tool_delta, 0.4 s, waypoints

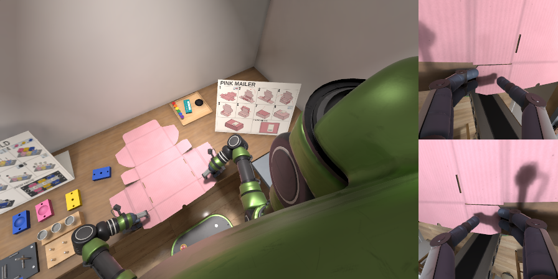R 4 890 296, -31 93 -20, 78 37 51, 32, tips 0 -24 145, 12 25 147, -12 25 147. L -301 890 91, 31 93 20, 77 -37 52, 32, tips 0 24 145, 12 -25 147, -12 -25 147. Base. Camera 915, 0 87 50, 100 0 0

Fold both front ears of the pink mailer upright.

R499494497501500501497t500500500i500498499m500497499 L500506496499500500487t500500501i500503500m500503500 B500500500
